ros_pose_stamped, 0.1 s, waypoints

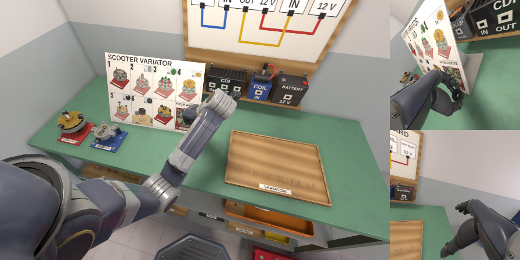R 338 -410 1130, 46 15 -87, 81 -46 36, 96, tips 15 -12 123, 21 106 124, 4 106 125, -13 107 122, -28 104 102. L 528 150 891, 0 0 -100, -56 -83 0, 24, tips 15 -27 124, 24 -67 125, 6 -66 125, -10 -41 57, -22 -41 52. Base. Head 18 52. Camera 104 22 1423, 59 19 -78, 31 -95 0
right_pose: {position: {x: 0.3384, y: -0.4099, z: 1.1299}, orientation: {x: 0.818, y: 0.516, z: 0.244, w: 0.063}}
right_gripper: {position: 0.0960}
right_thumb: {thumb_x: 0.0150, thumb_y: -0.0121, thumb_z: 0.1231}
right_index: {index_x: 0.0211, index_y: 0.1057, index_z: 0.1242}
right_middle: {middle_x: 0.0040, middle_y: 0.1063, middle_z: 0.1253}
right_ring: {ring_x: -0.0125, ring_y: 0.1067, ring_z: 0.1216}
right_little: {little_x: -0.0281, little_y: 0.1044, little_z: 0.1022}
left_pose: {position: {x: 0.5281, y: 0.1501, z: 0.8909}, orientation: {x: 0.957, y: -0.291, z: -0.001, w: 0.000}}
left_gripper: {position: 0.0243}
left_thumb: {thumb_x: 0.0151, thumb_y: -0.0271, thumb_z: 0.1242}
left_index: {index_x: 0.0242, index_y: -0.0666, index_z: 0.1253}
left_middle: {middle_x: 0.0060, middle_y: -0.0660, middle_z: 0.1248}
left_ring: {ring_x: -0.0098, ring_y: -0.0415, ring_z: 0.0568}
left_little: {little_x: -0.0218, little_y: -0.0409, little_z: 0.0515}
base: {forward: 0.0000, left: 0.0000, turn_left: 0.000}
head: {pan: 0.315, tilt: 0.900}

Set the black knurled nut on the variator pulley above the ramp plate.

right_pose: {position: {x: 0.3384, y: -0.4095, z: 1.1300}, orientation: {x: 0.818, y: 0.516, z: 0.243, w: 0.064}}
left_pose: {position: {x: 0.5316, y: 0.2038, z: 0.9009}, orientation: {x: 0.970, y: -0.244, z: -0.001, w: 0.000}}
left_gripper: {position: 0.0106}
left_thumb: {thumb_x: 0.0170, thumb_y: -0.0469, thumb_z: 0.1182}
left_index: {index_x: 0.0226, index_y: -0.0565, index_z: 0.1224}
left_middle: {middle_x: 0.0063, middle_y: -0.0580, middle_z: 0.1216}
left_ring: {ring_x: -0.0099, ring_y: -0.0415, ring_z: 0.0566}
left_little: {little_x: -0.0215, little_y: -0.0412, little_z: 0.0512}
head: {pan: 0.313, tilt: 0.899}
